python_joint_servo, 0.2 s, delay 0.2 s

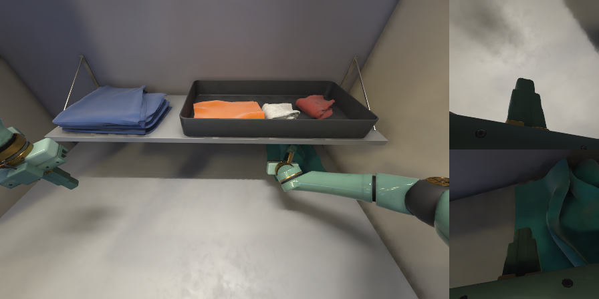R joints 72 37 -103 85 13 -59 -61, 645 -225 51, 86 -5 -50, -5 -100 0, 0. L joints 91 88 -81 118 126 -97 -91, 394 397 231, 13 -18 -97, 48 -85 22, 0. Torso joints 340. Base. Head 0 43. Camera 148 0 581, 73 0 -68, 0 -100 0
right.servo_j([1.253, 0.641, -1.792, 1.486, 0.234, -1.037, -1.062])
right.gripper.move(0.000)
left.servo_j([1.589, 1.536, -1.418, 2.057, 2.199, -1.694, -1.596])
left.gripper.move(0.000)
torso.move(0.340)
base.move(0.000, 0.000, 0.000)
head.move(0.001, 0.752)

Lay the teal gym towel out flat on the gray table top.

right.servo_j([1.262, 0.587, -1.820, 1.326, 0.183, -0.902, -1.058])
left.servo_j([1.589, 1.536, -1.417, 2.057, 2.201, -1.695, -1.595])
